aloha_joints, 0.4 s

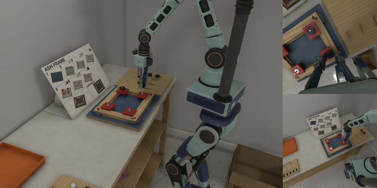R joints -9 20 18 125 -11 36 -146, 379 157 100, 1 -1 -100, 2 -100 1, 29. Torso joints 401. Base. Camera -371 1191 772, 51 -70 -50, -80 -61 4
[-0.157, 0.352, 0.308, 2.189, -0.198, 0.621, -2.551, 0.21, 0.401, 0.000, 0.000, 0.000]

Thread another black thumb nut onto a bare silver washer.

[-0.121, 0.346, 0.423, 2.260, -0.264, 0.575, -2.839, 0.15, 0.401, 0.000, 0.000, 0.000]
